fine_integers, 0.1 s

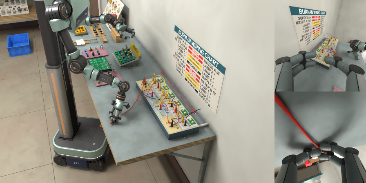R 406 -405 5, -24 -53 -81, 64 -71 28, 0, tips 0 -6 127, 12 7 129, -12 1 127. L 420 147 324, 77 -54 -32, -58 -82 0, 18, tips 0 18 129, 12 -17 131, -12 -17 130. Base. Camera 799 -1676 1197, -15 80 -59, 98 18 0
40582,-40520,502,24877,8440,-5748,0,0,-631,12713,1152,720,12856,-1152,92,12660,41956,14718,32441,21950,-6954,15738,1822,0,1821,12936,1151,-1706,13063,-1152,-1716,13049,0,0,0

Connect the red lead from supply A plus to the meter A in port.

40594,-40540,1102,24871,8443,-5789,27,0,569,11913,1151,-580,12256,-1151,-544,12298,42051,14655,32418,21959,-6960,15731,1830,0,1869,12937,1152,-1667,13023,-1151,-1726,13042,-8,-21,0
